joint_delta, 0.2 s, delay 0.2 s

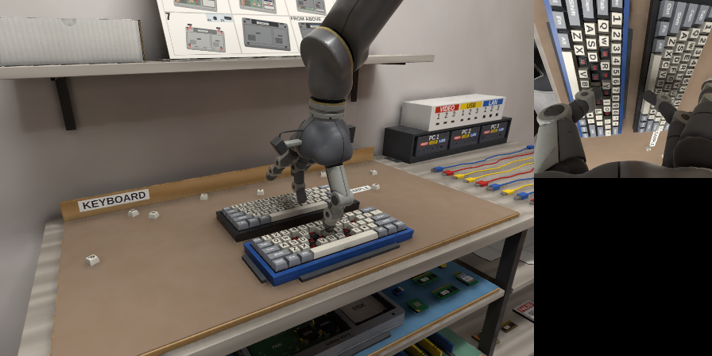R joints 38 20 22 120 -25 40 6, 521 -159 77, 12 -5 -99, 92 -38 13, 70, tips 0 -48 175, 30 124 157, 0 45 177, -30 123 159. Torso joints 685. Base. Camera 203 349 352, 61 -71 -35, -76 -65 -2

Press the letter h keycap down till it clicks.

R488524487502491472522501t500500499i500500500m500500500r500502498 B500500500
